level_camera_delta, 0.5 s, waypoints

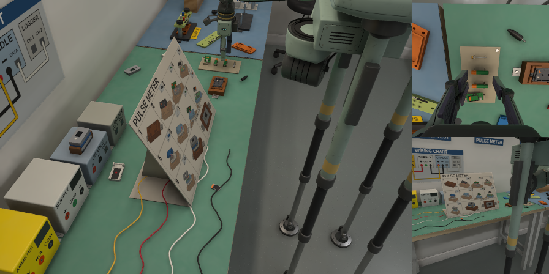R 81 726 1289, 1 100 0, -19 0 -98, 51. Base. Camera 1550, 1 68 73, 100 -1 0

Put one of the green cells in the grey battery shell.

R499528502501501501500 B500500500
